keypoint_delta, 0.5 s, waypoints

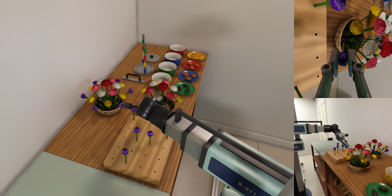R 26 678 733, 8 69 72, 13 -72 68, 16. Camera 773, 1 64 77, 100 -1 0

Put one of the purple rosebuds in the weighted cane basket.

R508522524501497503499503497
